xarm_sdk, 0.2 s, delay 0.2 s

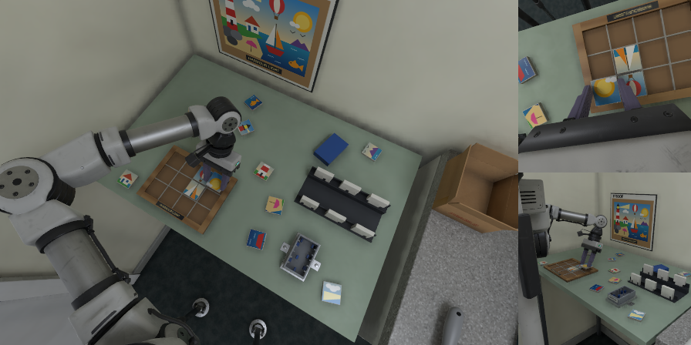R 608 104 898, -43 9 -90, 20 98 0, 47. Base. Camera 428 -94 1561, 34 12 -93, 31 -95 -1
arm.set_servo_cartesian([608.2, 104.1, 897.5, -179.8, -26.1, 168.1])
arm.set_gripper_position(360)
base.move(0.0, 0.0, 0.0)

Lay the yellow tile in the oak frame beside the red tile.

arm.set_servo_cartesian([607.9, 103.2, 891.1, -179.8, -26.1, 168.3])
arm.set_gripper_position(275)
base.move(-0.1, 0.3, 0.0)
